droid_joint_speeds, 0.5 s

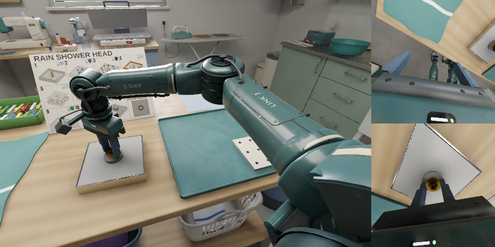R joints 96 19 -99 74 -83 85 118, 539 -80 64, 0 0 -100, 90 44 0, 34. L joints 120 44 -98 86 -69 104 -136, 481 244 253, 0 0 -100, 0 -100 0, 110. Torso joints 372. Base. Head -35 36. Camera 101 -50 436, 67 -46 -59, -57 -82 0

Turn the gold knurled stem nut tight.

[0.00, 0.00, -0.04, 0.00, 0.00, -0.04, 1.32, 0.58, -0.02, 0.01, -0.01, 0.03, -0.01, -0.02, 0.01, 0.00, 0.012, 0.000, 0.000, 0.000, 0.00, 0.00]
